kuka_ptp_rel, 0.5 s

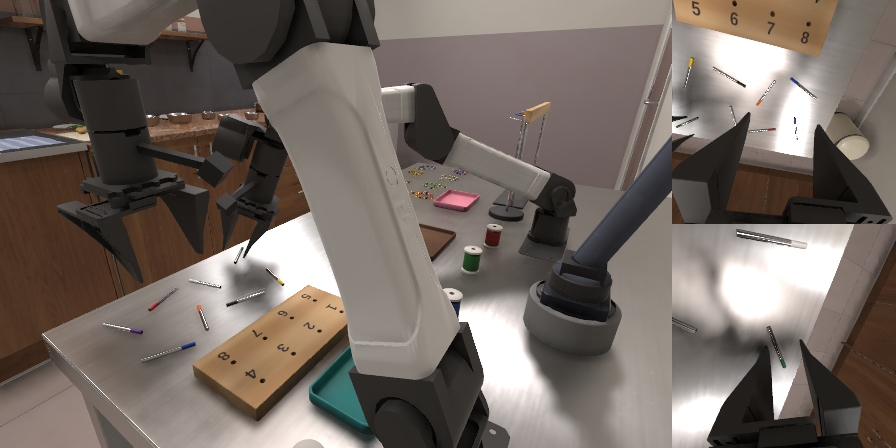R joints 39 67 27 64 92 97, 510 111 19, 31 20 -93, 79 48 37, 36. L joints 0 24 78 78 88 1, 396 295 112, 0 -3 -100, -2 100 -3, 75. Camera 21 492 310, 53 -76 -38, -82 -58 0

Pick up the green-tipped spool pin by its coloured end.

R: PTP_REL {A1 -0.04, A2 3.35, A3 -6.53, A4 5.71, A5 -0.25, A6 8.92}
R: GRIP(24.8)
